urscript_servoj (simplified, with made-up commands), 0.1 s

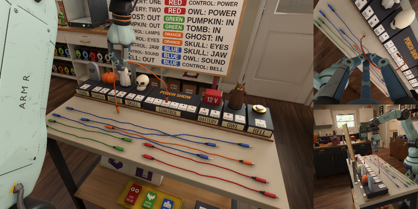R joints -11 17 78 6 73 78, 502 128 233, -1 14 -99, 36 -92 -13, 0, tips 0 -5 149, 5 5 149, -6 5 149. Torso joints 200. Base. Camera -41 -224 491, 77 30 -56, 36 -93 0
servoj([-0.1887, 0.3018, 1.3647, 0.1105, 1.2794, 1.3576])
rq_move(255)
set_thumb([0.000, -0.005, 0.149])
set_index([0.005, 0.005, 0.149])
set_middle([-0.006, 0.005, 0.149])
set_torso([0.200])
set_base([0.000, 0.000, 0.0000])

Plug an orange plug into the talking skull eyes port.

servoj([-0.1175, 0.3157, 1.3654, 0.2995, 1.3018, 1.3897])
rq_move(235)
set_thumb([0.000, 0.011, 0.140])
set_index([-0.013, -0.008, 0.136])
set_middle([0.013, -0.007, 0.136])
